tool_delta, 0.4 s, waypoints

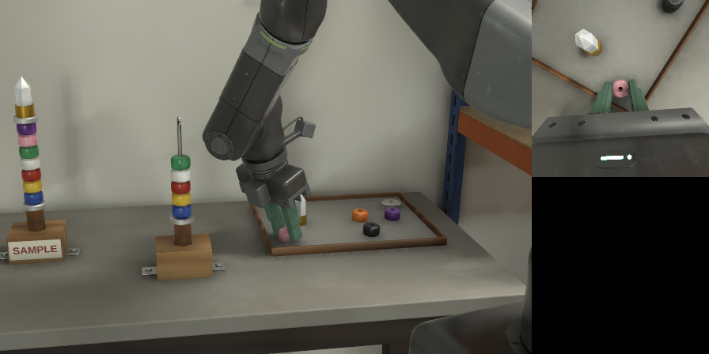R 35 441 1085, 25 94 24, 69 0 -72, 26. Camera 465, 0 31 95, 100 0 0

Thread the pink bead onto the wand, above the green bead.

R499499435504500489474
